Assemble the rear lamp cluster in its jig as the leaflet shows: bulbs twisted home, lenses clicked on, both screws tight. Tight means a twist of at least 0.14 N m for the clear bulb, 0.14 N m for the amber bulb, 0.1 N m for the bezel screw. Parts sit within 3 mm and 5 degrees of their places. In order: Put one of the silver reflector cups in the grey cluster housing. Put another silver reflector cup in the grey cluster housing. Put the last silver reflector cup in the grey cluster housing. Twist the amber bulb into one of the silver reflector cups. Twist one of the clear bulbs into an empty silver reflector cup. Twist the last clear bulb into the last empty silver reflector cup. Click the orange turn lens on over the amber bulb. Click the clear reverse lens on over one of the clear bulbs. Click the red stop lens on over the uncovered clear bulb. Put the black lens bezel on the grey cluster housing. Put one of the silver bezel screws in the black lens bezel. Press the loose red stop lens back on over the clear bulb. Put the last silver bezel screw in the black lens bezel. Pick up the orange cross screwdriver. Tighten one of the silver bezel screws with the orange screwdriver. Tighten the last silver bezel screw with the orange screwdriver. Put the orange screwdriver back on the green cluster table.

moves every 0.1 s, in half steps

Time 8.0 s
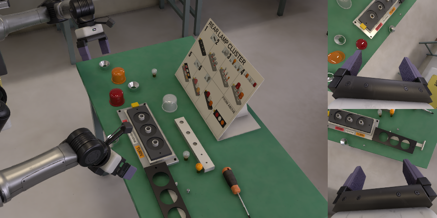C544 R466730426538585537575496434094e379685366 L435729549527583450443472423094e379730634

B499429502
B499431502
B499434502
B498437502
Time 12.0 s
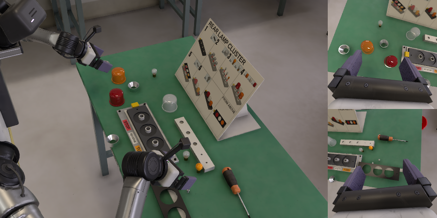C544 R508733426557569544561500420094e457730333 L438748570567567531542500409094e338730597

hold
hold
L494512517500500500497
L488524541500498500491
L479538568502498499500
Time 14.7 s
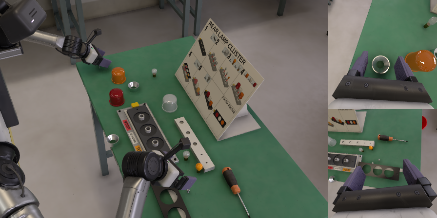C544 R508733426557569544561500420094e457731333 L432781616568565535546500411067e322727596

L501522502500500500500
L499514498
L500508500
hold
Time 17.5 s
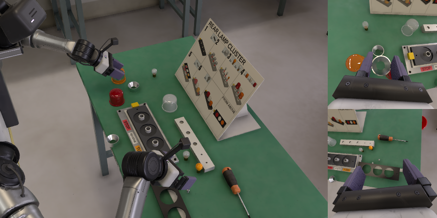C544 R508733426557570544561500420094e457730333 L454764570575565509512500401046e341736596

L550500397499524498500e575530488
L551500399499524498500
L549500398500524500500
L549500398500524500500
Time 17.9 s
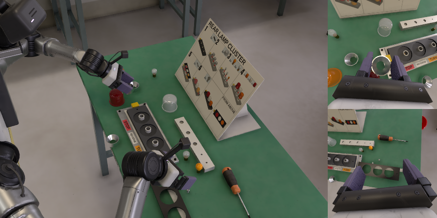C544 R508733426557570544561500420094e457730333 L465764549576565496494500400046e358742593

L550500397500524500500
L549500398500524500500e585518470
L549498398500524500500e587512464
L549500398500524500500e584512461
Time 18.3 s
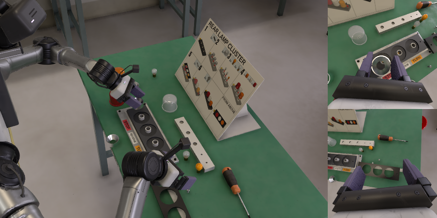C544 R508733426557570544561500420094e457731333 L475764527574565483477501403046e376747586

L549500398498524501500
L546500397500524500500
L547500398500524500500
L547506398500524500500
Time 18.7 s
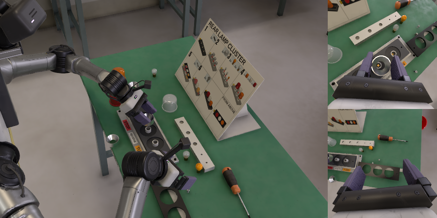C544 R508733426557569544560500420094e457731333 L486764505569565470460500408046e393750576

L544510404500522500500e568502444
L532524428500516500500e547506454
L518534459500510500500e521514471
L507534484e503516486
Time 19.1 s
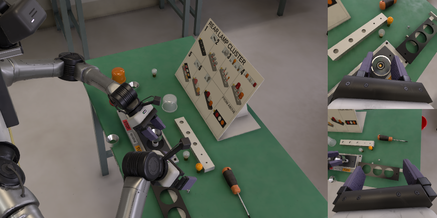C544 R508733426557569544561500420094e457730333 L492770492566565463450501413046e403751566

L501526497
L500516500
L500508500
L500506500
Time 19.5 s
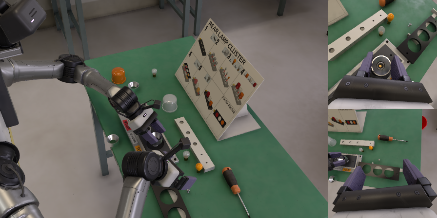C544 R508733426557569544561500420094e457730333 L492773492566565463450500413046e403753565

hold
hold
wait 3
L500502500
hold
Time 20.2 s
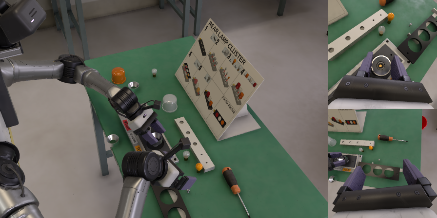C544 R508733426557569544561500420094e457730333 L492773492566565463451501413046e403753565

L500500500
hold
L500500500
L498504501
L497510499
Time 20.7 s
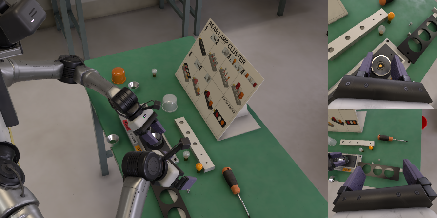C544 R508733426557569544561500420094e457730333 L492774492566565463451501413046e402754565

L497512499
L500512500
L500510500
L500512500
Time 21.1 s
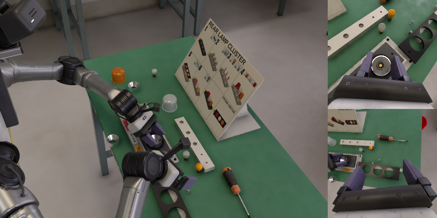C544 R508733426557569544561500420094e457730333 L491776492566565463451501413046e402755565

L500512500
L500510500
L500506500
hold
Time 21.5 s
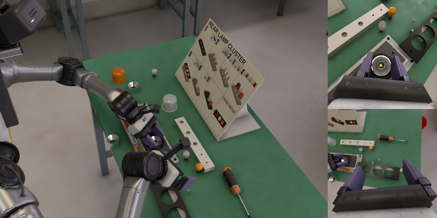C544 R508733426557569544561500420094e457730333 L491778492566565463451500413046e401756564

hold
L500500500500500500515
L500500500500500500512
hold
hold
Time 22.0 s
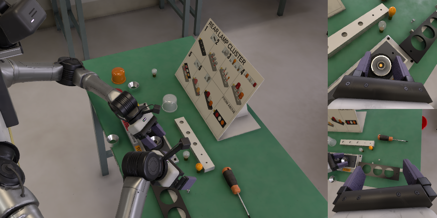C544 R508733426557569544561500420094e457730333 L491778492566565463451500413059e401756564

hold
hold
hold
hold
L500480504500498500500
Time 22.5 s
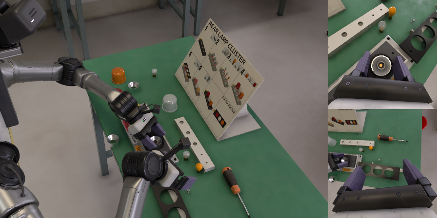C544 R508733426557569544561500420094e457730333 L491778492566565463451500413058e401756564

L496462512500494500500
L486462546500484504500
L475476580499472509503e466484541
L469488602500462511500e454486548
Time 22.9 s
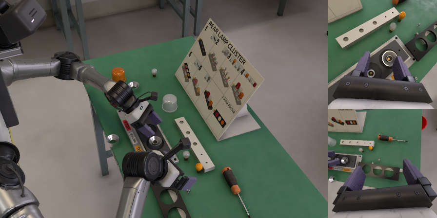C544 R508733426557569544561500420094e457730333 L488771504568568473464498407058e398753570

L467496605500460511504e451490545
L467502605498460511500
L469502602498460511500
L467502603500460511500
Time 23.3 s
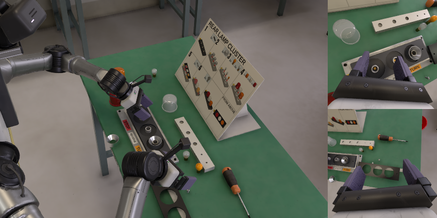C544 R508733426557569544561500420094e457730333 L481771525568573492493495400062e387751578

L465502604501460513503
L465502604501460513500
L467502603500458511500e460480528
L467502603500458511500
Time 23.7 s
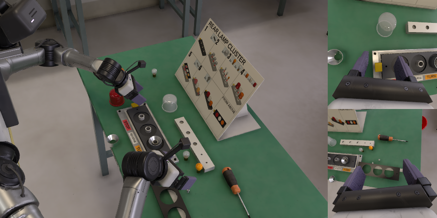C544 R508733426557569544561500420094e457730333 L473771547561578511523496403065e378749584

L465500604500460511500
L465500604498460511500
L465500599498462511503
L470502582500468511500
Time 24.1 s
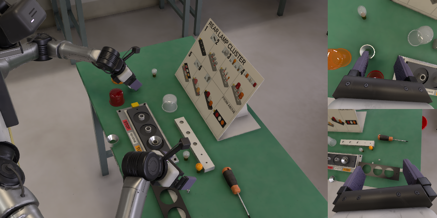C544 R508733426557569544561500420094e457730333 L466771569549583526550498413065e370745589

L477500562501476508500
L485500540501484504500
L490500525501492502500
L496502512501496502500
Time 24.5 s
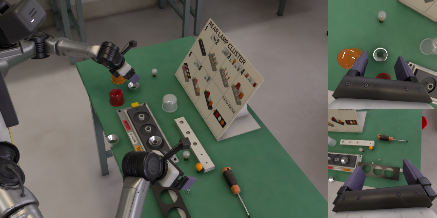C544 R508733426557569544561500420094e457730333 L463771577544585531558500419068e367744590

L498500505
L501500502
hold
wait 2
L505510502
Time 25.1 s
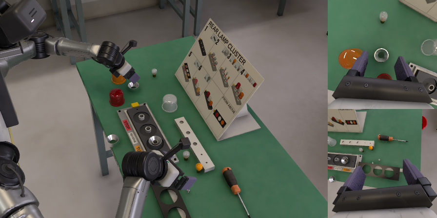C544 R508733426557569544561500420094e457730333 L463772577543585531559500419068e367743590

L511522506
L516534509
L520542512500500500496
L517544511
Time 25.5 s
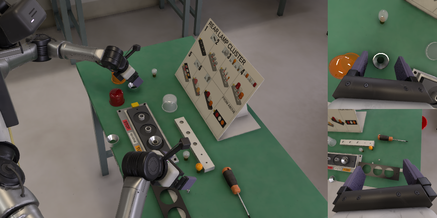C544 R508733426557569544561500420094e457730333 L466779579543585531559500419068e368746589

L511540506500498500493
L503530503
L501522502
L501512502
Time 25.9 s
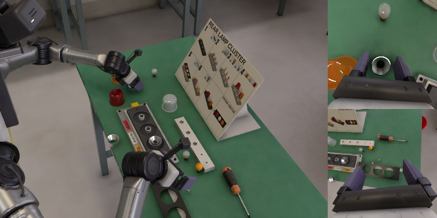C544 R508733426557569544561500420094e457730333 L467785580543585532559500420061e369749588

L500508500
hold
hold
L500500500500500500479
hold
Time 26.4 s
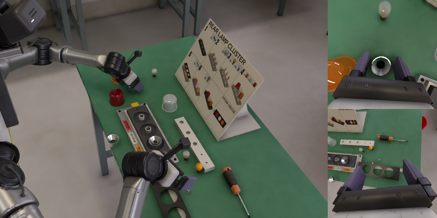C544 R508733426557569544561500420094e457730333 L467786580543585532559500420061e369749587

hold
hold
hold
hold
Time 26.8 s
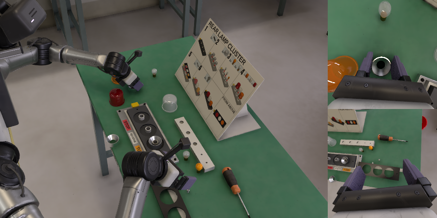C544 R508733426557569544561500420094e457730333 L467786580543585532559500420046e369749587

hold
L500500500500500500493
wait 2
L500478500e500486506
L501452497500502500500e502472512
L505430481500510500500e510470509
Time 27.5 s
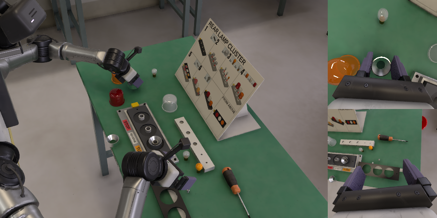C544 R508733426557569544561500420094e457730333 L467779579543585531558500419046e369746589

L512426454500520500500
L519444422498532501500
L526470400498540501500
L528490389500544500500
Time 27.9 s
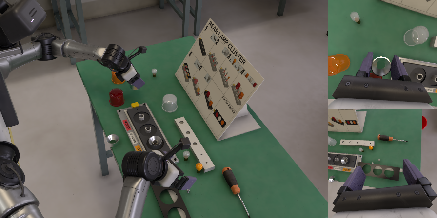C544 R508733426557569544561500420094e457730333 L472769562549585519537500407046e375744588

L530498388500548500500
L529500386500548500500
L527500387499548498500
L527500387499548498500
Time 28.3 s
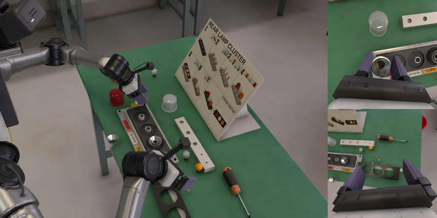C544 R508733426557569544561500420094e457730333 L478770538553585502503500400046e385746582

L525500387500548500500
L527498387500548500500e557498465
L525502392500544500500
L521504410498536501500
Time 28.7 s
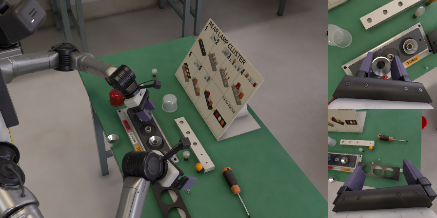C544 R508733426557569544561500420094e457731333 L483770515551585484470500405046e397746575

L515510432498528501500
L507514463500516500500
L502518489
L500514500
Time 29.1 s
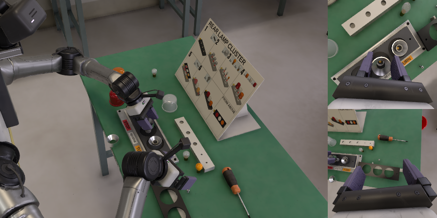C544 R508733426557569544561500420094e457731333 L485773508549585479461500408046e401748570

L498510501
L500506500
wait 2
L500500500
hold
L500502500
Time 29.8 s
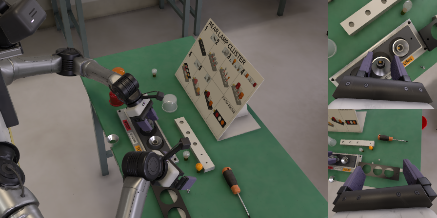C544 R508733426557569544561500420094e457731333 L485774508549585479461500408046e401749570

hold
hold
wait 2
L503504501
L504508500
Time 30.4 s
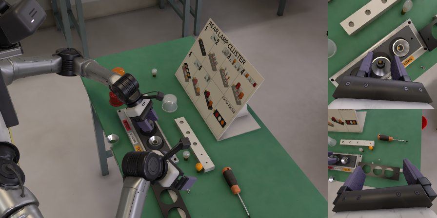C544 R508733426557569544561500420094e457731333 L485774508549585479461500408046e401749570

L504510499
L502510499
L500512500
L500512500
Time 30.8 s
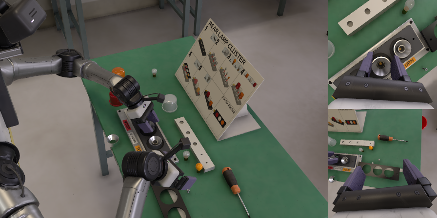C544 R508733426557569544561500420094e457731333 L485777508549585479461500408046e401750569

L500510500
L500510500
L500510500
L498510501
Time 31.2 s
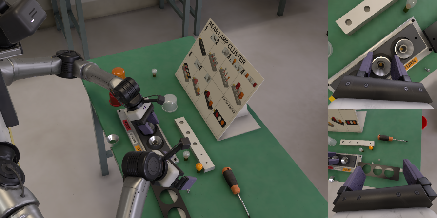C544 R508733426557569544561500420094e457731333 L486779508549585479461500408046e400751569

hold
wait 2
L500500500500500500515
L500500500500500500512
hold
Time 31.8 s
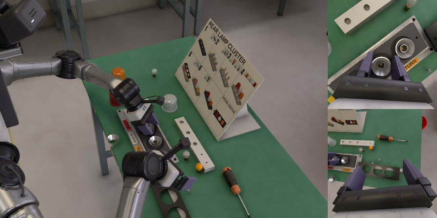C544 R508733426557569544561500420094e457731333 L485779508549585479461500408046e400751569

hold
hold
hold
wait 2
L497480499
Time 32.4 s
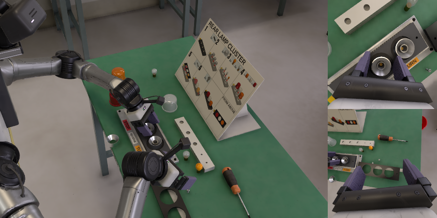C544 R508733426557569544561500420094e457731333 L485779508549585479461500408058e400751569

L489462498499502498503
L457460495495508493500
L424474491494514490506
L404488490492518486500
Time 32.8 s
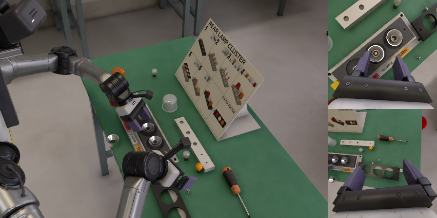C544 R508733426557569544561500420094e457731333 L474772507552581473454500411061e395750574

L401498487491520487508
L401502487491520487500
L405500487491518487500e420506537
L418500489493514488500
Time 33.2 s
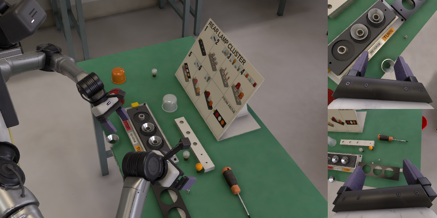C544 R508733426557569544561500420094e457731333 L454772504556573461443500418066e378753582

L436500490495512491500
L459500494496508495500
L477502496497504497503
L489500498
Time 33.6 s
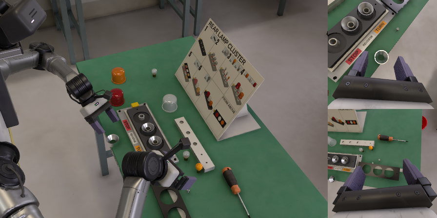C544 R508733426557569544561500420094e457731333 L446772503557570457439500421066e369753585

L494500500500502500500
L498500501
hold
hold
hold
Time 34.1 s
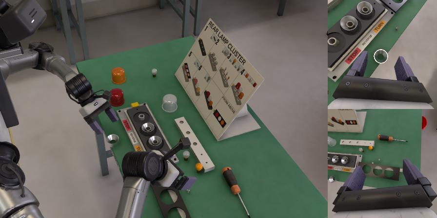C544 R508733426557569544561500420094e457731333 L446772503556570457439500421069e369753586

hold
L507510495
L513520489
L521530481
L524536480500500500495
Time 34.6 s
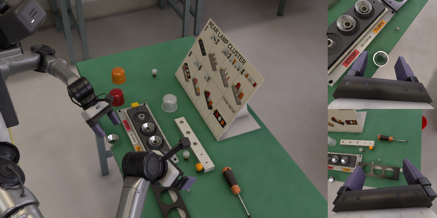C544 R508733426557569544561500420094e457731333 L448775501556570457439500421069e371756583

L520540484
L513536491500500500492
L505528496
L502522499
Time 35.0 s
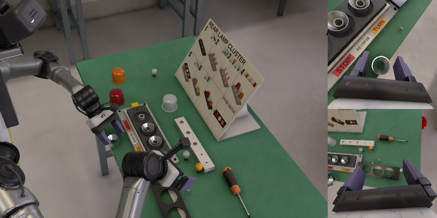C544 R508733426557569544561500420094e457731333 L451783499556571457439500421061e372761580

L500514500
L500508500
hold
hold
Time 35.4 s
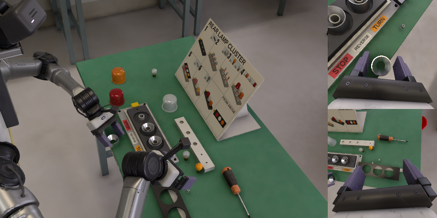C544 R508733426557569544561500420094e457731333 L451785499556570456439500421061e372762580

L500500500500500500479
hold
hold
hold
hold
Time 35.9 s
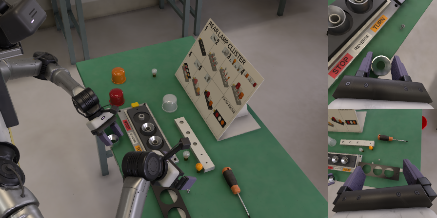C544 R508733426557569544561500420094e457731333 L451785499556570456439500421047e372762580

hold
hold
hold
L500500500500500500490
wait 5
L500480500e507486506
L503458503500498500500e514476509
L521446522500490500500
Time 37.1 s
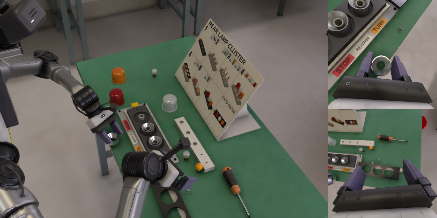C544 R508733426557569544561500420094e457730333 L451781499556570457439500421047e373759581

L542446542500482500500
L560460561500476500500
L570480570500472500500
L574492575500470500500
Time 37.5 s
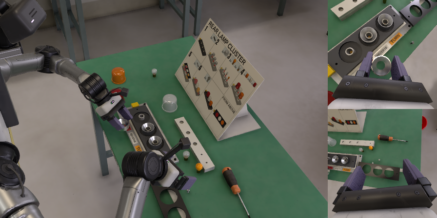C544 R508733426557569544561500420094e457731333 L463773510562571466453500412047e376755582

L572496571502470499500e518490497
L560498561502474499500
L546498547502480499500
L529498532500486500500
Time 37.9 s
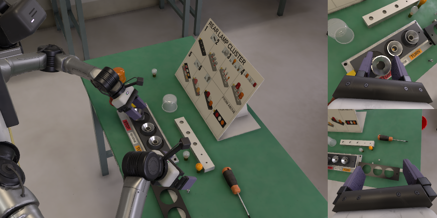C544 R508733426557569544561500420094e457730333 L475772523567571479469500405047e380753581

L518500519500492500500
L507504508
L503506503
L500506500
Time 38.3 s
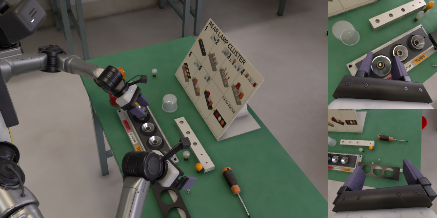C544 R508733426557569544561500420094e457730333 L478773526568571481473500404047e380753581

hold
L499502498
L500502500
hold
